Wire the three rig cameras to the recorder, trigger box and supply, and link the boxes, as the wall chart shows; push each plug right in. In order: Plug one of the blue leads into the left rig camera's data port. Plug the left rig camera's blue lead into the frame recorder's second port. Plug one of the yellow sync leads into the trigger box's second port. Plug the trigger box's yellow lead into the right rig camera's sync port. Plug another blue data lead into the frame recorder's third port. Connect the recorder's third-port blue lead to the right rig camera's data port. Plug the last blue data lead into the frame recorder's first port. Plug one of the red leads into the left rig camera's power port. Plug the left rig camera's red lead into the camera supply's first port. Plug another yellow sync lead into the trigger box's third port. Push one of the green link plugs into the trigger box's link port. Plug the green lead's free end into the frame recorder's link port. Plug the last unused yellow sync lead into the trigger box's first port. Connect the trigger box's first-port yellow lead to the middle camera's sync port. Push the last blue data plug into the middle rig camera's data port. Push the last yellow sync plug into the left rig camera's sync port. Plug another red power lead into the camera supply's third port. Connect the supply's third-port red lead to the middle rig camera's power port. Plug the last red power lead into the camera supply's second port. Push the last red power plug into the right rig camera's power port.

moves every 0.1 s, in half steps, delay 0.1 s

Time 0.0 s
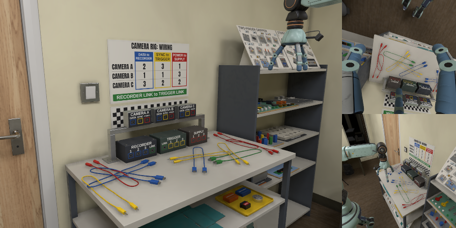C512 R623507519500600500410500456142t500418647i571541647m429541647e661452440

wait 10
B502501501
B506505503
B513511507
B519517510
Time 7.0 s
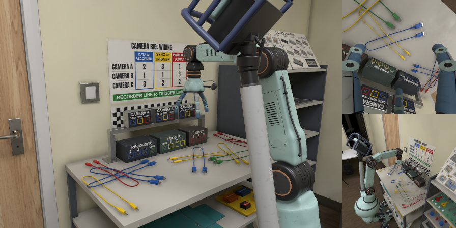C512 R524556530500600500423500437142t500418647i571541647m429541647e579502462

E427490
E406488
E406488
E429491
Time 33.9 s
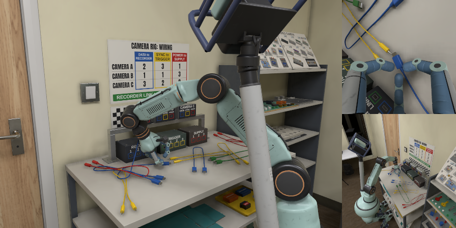C512 R490608515548583528428556459019t500481632i515508632m485508632e538524471

Rt500499501i501501501m499501501
Rt500500501i502501502
hold
R500500500500502500500
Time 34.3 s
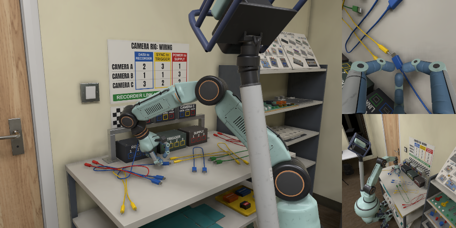C512 R490608515551583525426556464017t500483632i514508632m486508632e536526472

R499502502499510502500
R499506506499522502500
R499510511500538500500
R499512513500548500500
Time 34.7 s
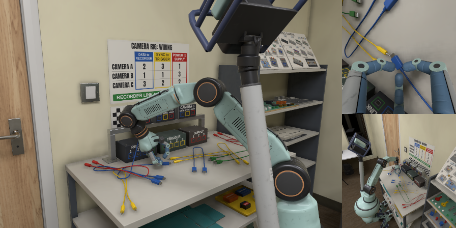C512 R490609515553583518422556473018t500483633i515509633m486508632e535528473

R500516512500540500500
R501518507500526500500
R501514503500514500500
R500510500
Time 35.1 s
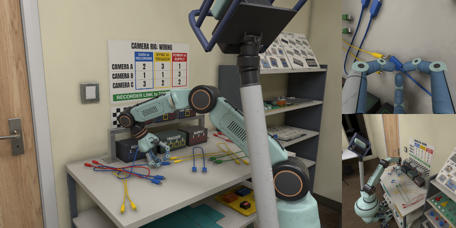C512 R490612517556583505417556493018t500483633i515509633m486508632e532535478

R500506500
hold
Rm500500501
hold
Rt500505500i496499500m504498501
Rm504498500
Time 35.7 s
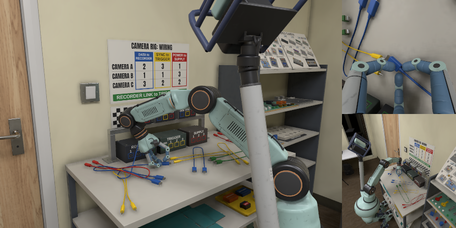C512 R490613517555583504417556495017t500483633i515507632m486508633e531535479

Rt500505500i496498500m505498500
Rt500505500i496498500m505498500
Rt500501499i498500499m502499498
Rt500502497i495498496m505497495
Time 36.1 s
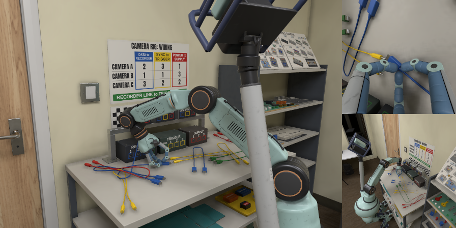C512 R490613517556583504417556495009t500488633i512506633m489506634e531535479

Rt500502498
R500504500i495498497m505498497
R500506500t500502500m504498498
Ri495498498m505498498
R500508500i495498497m505498497
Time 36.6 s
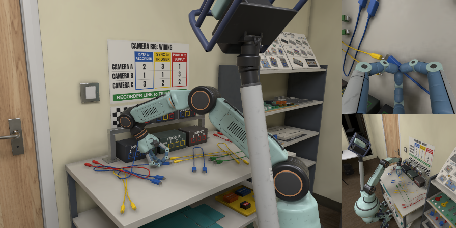C512 R490613517556583504417556495006t500489631i510505632m491505632e531535479

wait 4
R502504501
R502500501
R500492500m506497496
R501482498
R501472498
R500468500t500503499i494498497
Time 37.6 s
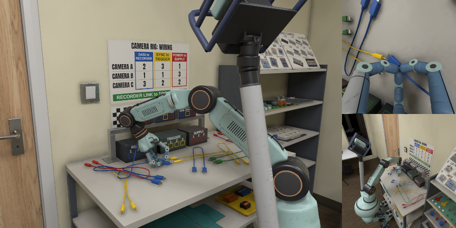C512 R490611517556583504417556495004t500490631i510505632m491504631e532535479

R500470500m505498497
R500480500t500503499i494498497
R500490500m506498497
hold
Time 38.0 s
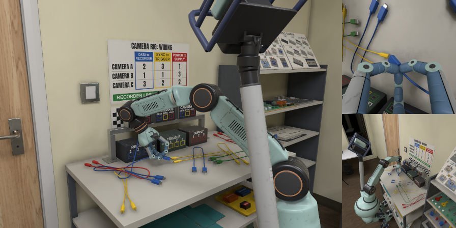C512 R490606517556583504417556495003t500492631i509504632m491504631e533533478

Rt500502499i494498496
hold
R500498500
R500488500t500502499
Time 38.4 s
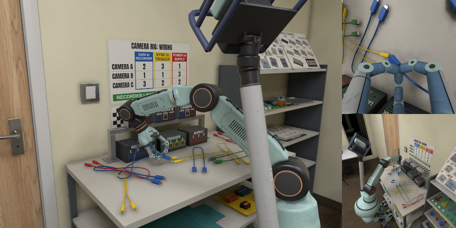C512 R490605517556583504417556495002t500492631i509504632m492504632e533533478

R500478500502498501500
R497468498505488503500
R493462496511476504500m507497496
R490466494518462505500
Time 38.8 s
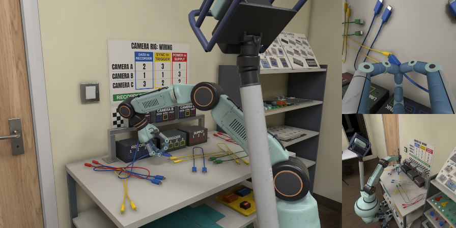C512 R490601517555583507417555492002t500493631i509504632m492504632e534531477

R488474493522452506500i493497496
R486478492525446505500
R485480494521444503500
R487480495518442501500t500503499
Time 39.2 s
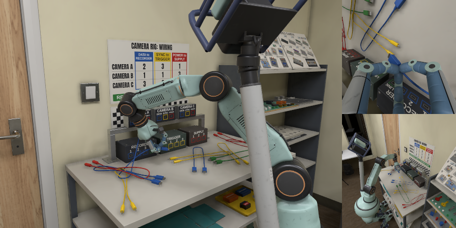C512 R487594516544582537421555473002t500493631i509504632m492503632e541521469

R490482494516442500500
R490486494515442497500
R489490496515442497500
R489500496514442496500
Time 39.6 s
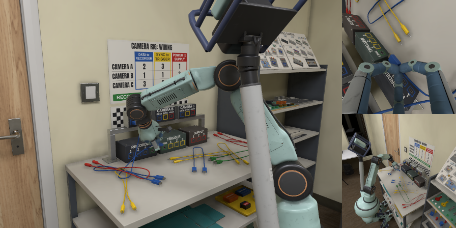C512 R484590516522575562439560449001t500493631i509504632m492504633e551513463

R490510494511442493500
R490516497510440490500
R490518497509440492500
R492518498508442491500
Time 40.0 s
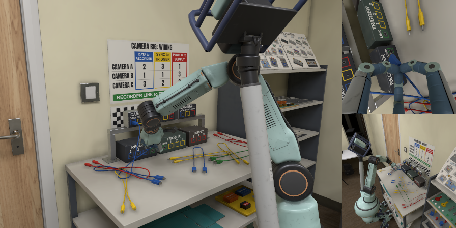C512 R480592516496569573469568434001t500493631i509504632m492504633e560508461

R492516498509442489500
R491516500507440488500
R491516500504442489500
R490516501504444489500
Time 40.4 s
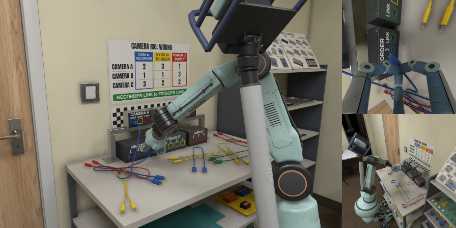C512 R477595515469566568506573432001t500493631i509504632m492504633e569505461

R490516501504448489500
R490518506502462492500
R487522511502478497500
R485522514501490498500
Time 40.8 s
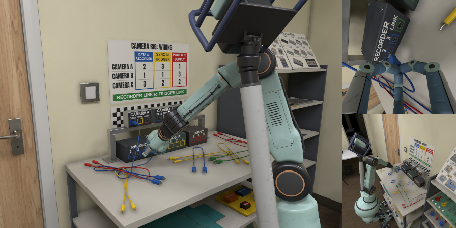C512 R475599515453567557534573441001t500493631i509504632m492504633e572504461

R486522517
R489518515
R492512509
hold
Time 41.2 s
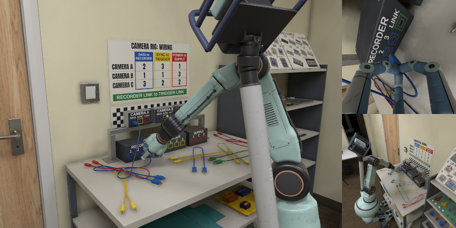C512 R472604519450568553539573444001t500493631i509504632m492504633e568506463

hold
R500500500
hold
R499500502
R494502506501498503500
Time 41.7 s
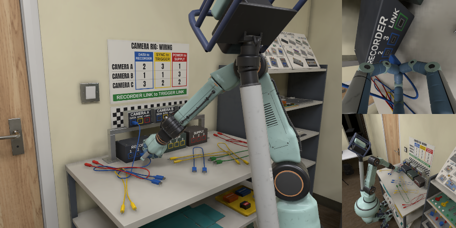C512 R471605519450568554538573444001t500493631i509504632m492504633e567506464

R490504510502496505500
R492504509
R494502506501498503500
R495502502
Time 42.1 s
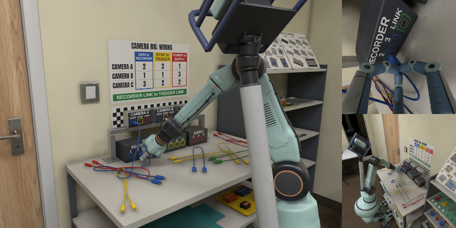C512 R470605521447566553538574445001t500493631i509504632m492504633e566507465

R495504502
R495504502
R495504502
R495502502
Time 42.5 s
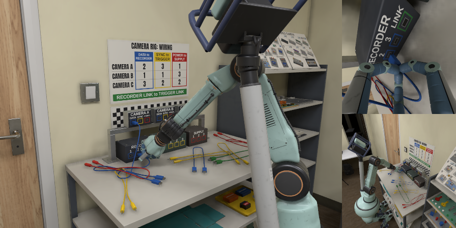C512 R469606521446566553538575445001t500493631i509504632m492504633e565507465

R495502504
R496500507
R496498507
R496498507
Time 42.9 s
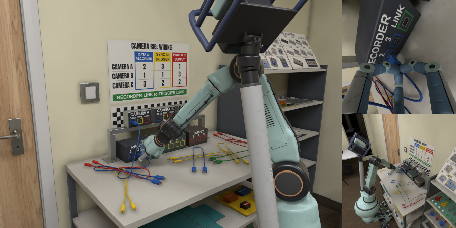C512 R468606521446566553538575445001t500494631i509505632m492504633e564508465

hold
hold
hold
R493500508t500503498i491495494m508495494
R492500509t500504498i490495493m510494493
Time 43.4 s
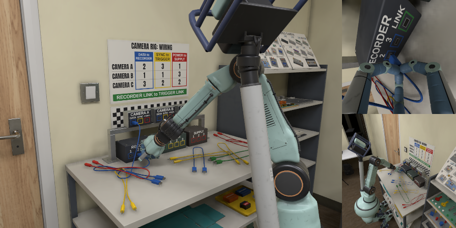C512 R468606522446566553538575445001t500494631i509505633m492505633e564508465

R491500511
R490500513i490494493
R488500514
R487500515
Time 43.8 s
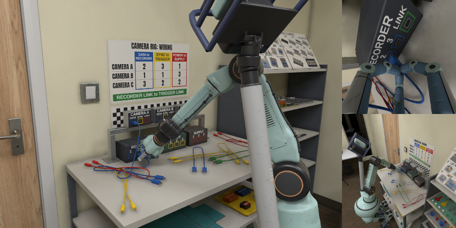C512 R467606523446566553538575445001t500495630i509506633m492506633e563508466

hold
hold
hold
R497502505
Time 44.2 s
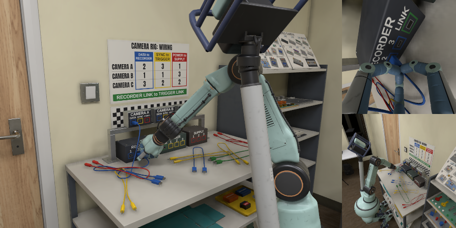C512 R467606523446566553538575445001t500495630i509506633m492506633e563508466

R499502502
R501502498
R502500497
R502500497t500500499i494496494m506496494
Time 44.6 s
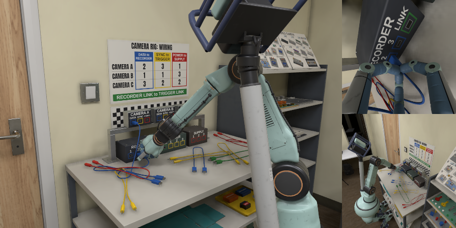C512 R467606523446566553537575445001t500494631i509505633m492505633e563508466

R504500498t500494501i500500498m499501498
R505498496t500490501i505504499m494504499
R506496494t500491502i506505500m493505500
R507488492
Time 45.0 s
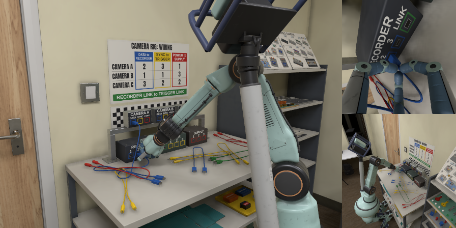C512 R467606523446566553538575445006t500488631i510505632m490505632e563508466

R507480492m498502501
R507474492
R505472491
R503482495
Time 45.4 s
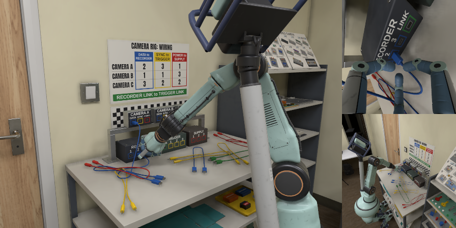C512 R469601521446566553537575445018t500483633i515509632m485509633e567506464

hold
R500500500
hold
R503498499
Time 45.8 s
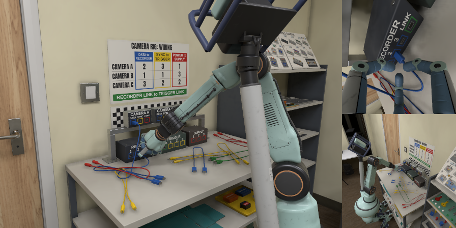C512 R469600520446566553537575445018t500483633i515509632m485509633e569505463

R505488496
R509478492499504502500
R516470493494516503500
R521470496488528505500
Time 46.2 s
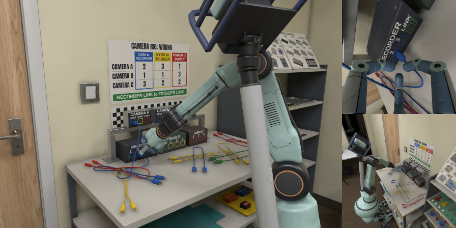C512 R470597519447565554536575445018t500483633i515509632m485509633e571504462

R524476502483542506500
R525484509480552507500
R523488513477556508500
R522488515477560508500
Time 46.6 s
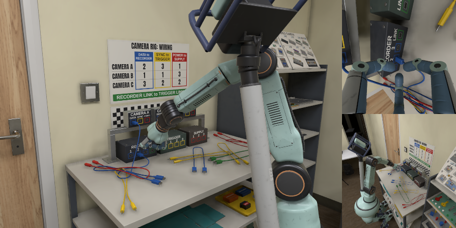C512 R476592520462571560510567427018t500483633i515509632m485509633e573503461

R523488516477560508500
R523490516477558508500
R525490517476558510500
R525492517473558510500
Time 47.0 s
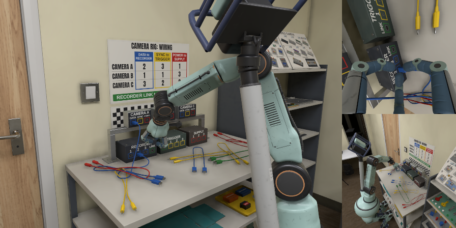C512 R482589523484580558470553420018t500483633i515509632m485509633e570505462

R527494518473558510500
R527498518473558510500
R527500518473556510500
R528498520473554512500
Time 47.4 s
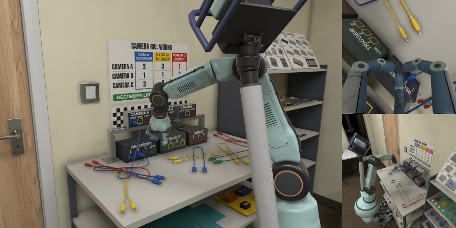C512 R489589526500590544434533433018t500483633i515509632m485509633e566506464

R529498521473554512500
R530500520472554514500
R530500520471552515500
R530500520470552517500
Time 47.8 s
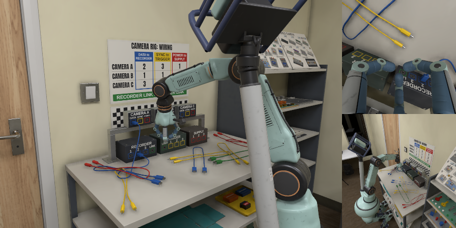C512 R495589530504597523409513461018t500483633i515509632m485509633e565508468

R532502520469552519500
R532506520469550519500
R533510519468550521500
R531514518467550522500
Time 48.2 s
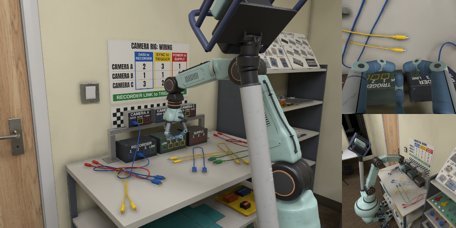C512 R502590534494600500400494498018t500483633i515509632m485509633e566509473

R534516517467548525500
R533516519467546530500
R534516517469542531500
R534520517469540531500
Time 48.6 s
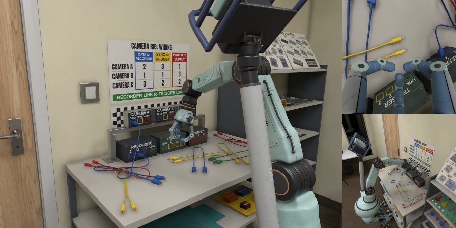C512 R509593537470594481410479537018t500483633i515509632m485509633e570509476

R524526514476532526500
R517530510483524518500
R510526503492512509500
R504522500
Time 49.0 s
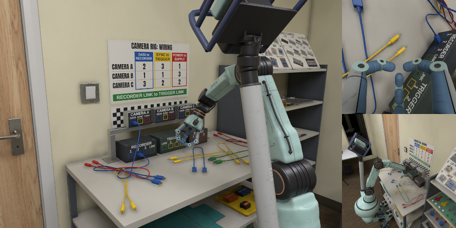C512 R513598539451584476424472559018t500483633i515509632m485509633e573510480

R500512500499500502500
hold
hold
hold
R493508496501498498500
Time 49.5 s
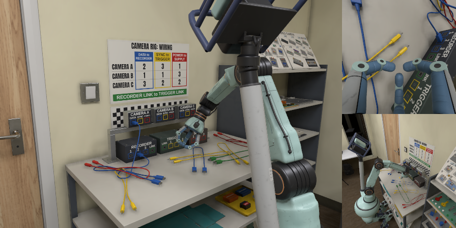C512 R513600540449583476425472560018t500483633i515509632m485509633e573510481

R484516491
R474526485500496500500
R470534480500494500500
R470536483
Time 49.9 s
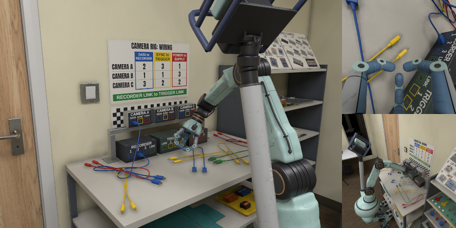C512 R510603538450583475424472558018t500483633i515509632m485509633e572511482

R477534487
R486528492
R493522496
R497516498
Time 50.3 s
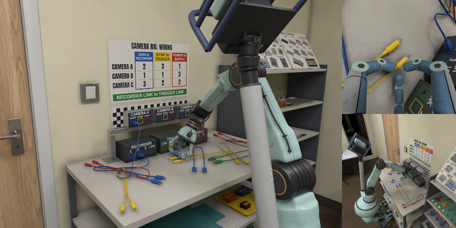C512 R505611535451583474423472557018t500483633i515509632m485509633e569513484

R498510499
hold
R500506500
Rt500499501m499499500
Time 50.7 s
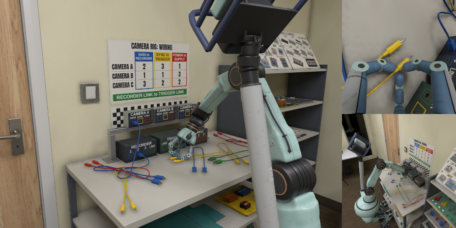C512 R505613534451583474423472557018t500484632i515509632m486509633e569513484

Rt500498501
Rt500504501i496498500m504496500
hold
Rt500504500i496498500
Rt500504500i500499500m504497500
R498506499t500504500m504497500
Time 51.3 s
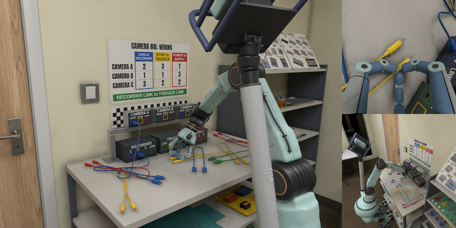C512 R505613534451583474423472557010t500488632i513508632m490507633e569513484

R498508499t500502500m504497500
R498508499t500501499i497498499m502498498
Rt500503498i494497497m505496496
R498508499
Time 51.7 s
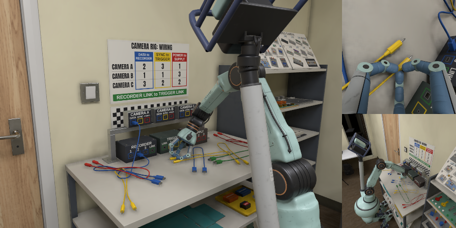C512 R505613534451583474423472557008t500490632i514508632m492506633e569513484

hold
Rt500503498
R498504499
R498500499
R498492499
R498482499
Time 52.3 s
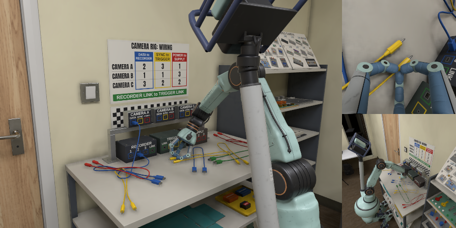C512 R505613534451583474423472557005t500490633i510506630m492506633e569513484

R500472500
R500468500
R500472500
R500478500
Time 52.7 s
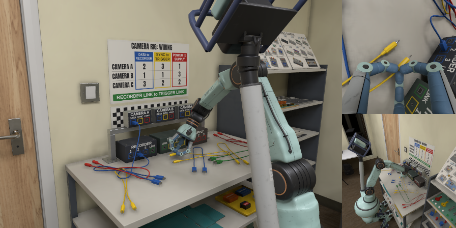C512 R505607534451583474423472557004t500490633i509505630m492506633e570512482

hold
hold
hold
R500488500
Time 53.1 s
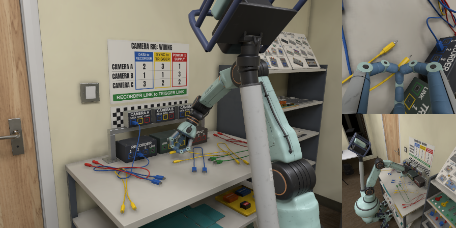C512 R505605534451583474423472557004t500490633i509505630m492506633e570511481

R502476501500502500500
R504466505500512496500
R507462508500524488500
R510466510501536482500
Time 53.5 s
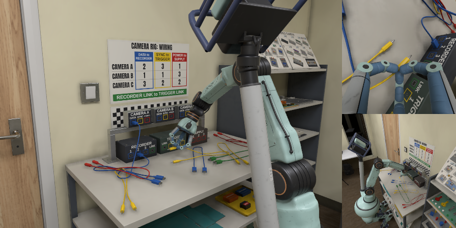C512 R505599535451584477426474562004t500490633i508505630m492506633e571510479

R513470514504548481500
R516474516504554484500t500504497i499499500
R518474517505558487500t500505497i498499500m506495495
R515476518508558491500m507495495
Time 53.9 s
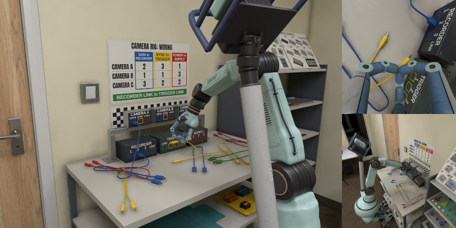C512 R508594538457590493446480582003t500490632i507504629m492506633e575506471

R516482516510558494500i498499500
R518498517510560499500t500505497
R519512520510558506500m507494494
R519524520512558511500
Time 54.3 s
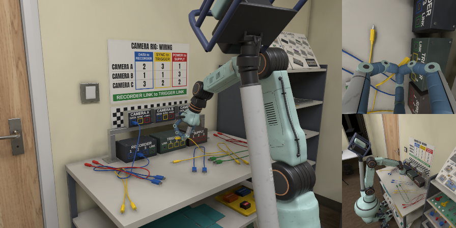C512 R512590543463591516485477596002t500491633i506504629m492506633e579503463

R520528518513556517500
R517530519512550523500
R516532521511546525500
R510530519508532518500
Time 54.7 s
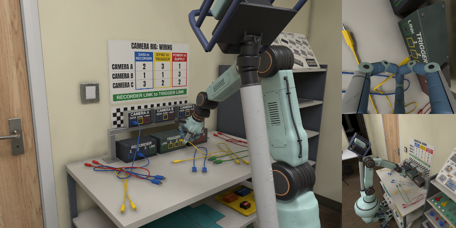C512 R516597549463583542532469589002t500491633i506504629m492506633e582501459

R499528518505518512500
R492526518m506495495
R488524516502502501500t500504498i500500501m505495496
R490518513
